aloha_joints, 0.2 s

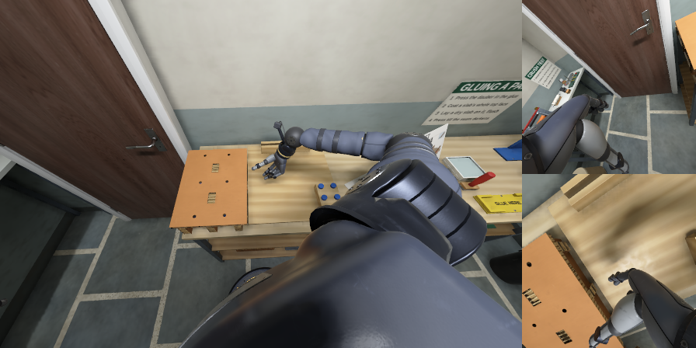R joints 13 67 -37 101 81 -56 120, 451 -305 153, 25 84 -49, -4 -49 -87, 96, tips 15 -12 123, 24 106 124, 6 107 126, -10 40 66, -21 39 60. L joints 41 108 -66 131 54 -33 49, 380 420 298, 0 0 -100, -100 0 0, 96, tips 15 12 123, 21 -106 124, 4 -106 125, -13 -107 122, -28 -104 102. Torso joints 915. Base. Head -38 55. Camera 107 -44 766, 45 -35 -82, -61 -79 0
[0.721, 1.882, -1.161, 2.287, 0.949, -0.583, 0.847, 1.00, 0.015, 0.012, 0.123, 0.021, -0.106, 0.124, 0.004, -0.106, 0.125, -0.013, -0.107, 0.122, -0.028, -0.104, 0.102, 0.235, 1.167, -0.654, 1.765, 1.413, -0.980, 2.095, 1.00, 0.015, -0.012, 0.123, 0.024, 0.106, 0.124, 0.006, 0.107, 0.126, -0.010, 0.040, 0.066, -0.021, 0.039, 0.060, 0.915, 0.000, 0.000, 0.000, -0.655, 0.966]

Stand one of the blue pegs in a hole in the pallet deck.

[0.721, 1.883, -1.160, 2.288, 0.949, -0.584, 0.847, 1.00, 0.015, 0.012, 0.123, 0.021, -0.106, 0.124, 0.004, -0.106, 0.125, -0.013, -0.107, 0.122, -0.028, -0.104, 0.102, 0.073, 1.115, -0.481, 1.826, 1.201, -1.120, 2.066, 1.00, 0.015, -0.012, 0.123, 0.024, 0.106, 0.125, 0.006, 0.106, 0.126, -0.010, 0.040, 0.066, -0.021, 0.039, 0.059, 0.916, 0.000, 0.000, 0.000, -0.655, 0.966]
